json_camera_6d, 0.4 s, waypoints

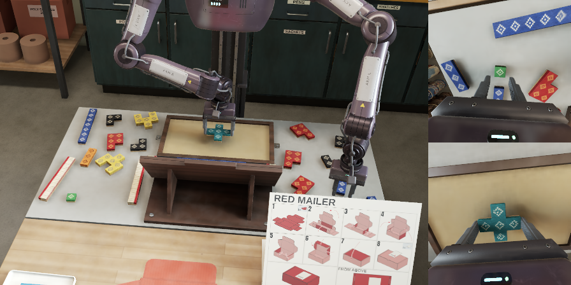R 17 -42 1841, -2 76 65, -100 -7 4, 89. L 422 168 1610, -3 76 65, -95 -22 21, 41. Base. Camera 1204, 2 -76 -65
{"right": {"position": [0.017, -0.042, 1.841], "rotation": [-0.079, 0.643, -0.761, -0.997, -0.069, 0.045], "gripper": 0.089}, "left": {"position": [0.422, 0.168, 1.610], "rotation": [-0.303, 0.615, -0.728, -0.953, -0.218, 0.212], "gripper": 0.041}, "base": [0.000, 0.000, 0.000]}

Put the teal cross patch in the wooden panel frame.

{"right": {"position": [0.016, -0.041, 1.840], "rotation": [-0.078, 0.643, -0.762, -0.997, -0.070, 0.043], "gripper": 0.084}, "left": {"position": [0.422, 0.168, 1.610], "rotation": [-0.303, 0.616, -0.728, -0.953, -0.218, 0.212], "gripper": 0.041}, "base": [0.000, 0.000, 0.000]}
